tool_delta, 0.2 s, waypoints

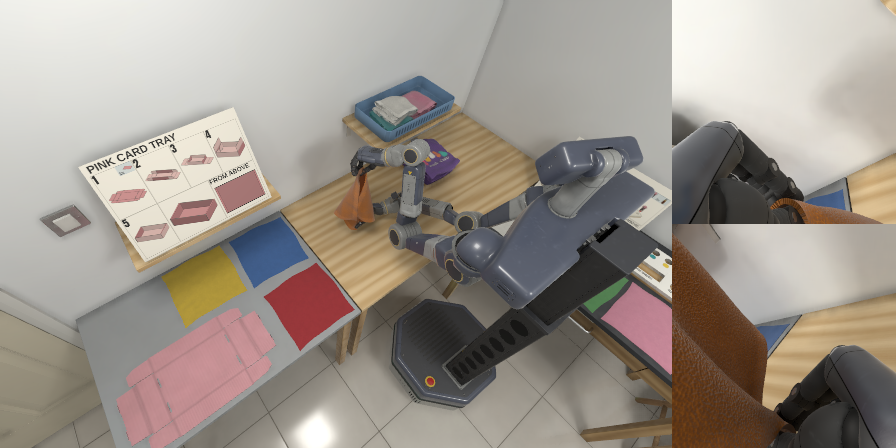R 107 1167 834, -58 34 -74, -80 -4 61, 0, tips 15 37 125, 20 50 125, 4 50 127, -12 47 122, -28 49 109. L 101 845 833, -35 94 2, 74 29 -61, 0, tips 15 -37 125, 21 -51 126, 4 -50 126, -13 -47 122, -27 -49 110. Base. Camera 1225, 2 81 58, 100 -2 0

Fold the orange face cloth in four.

Rt502520492i500491497m500494496r500501500l500501500 L500500500t502479492i498512495m500505497r500500500l500500500 B500500500
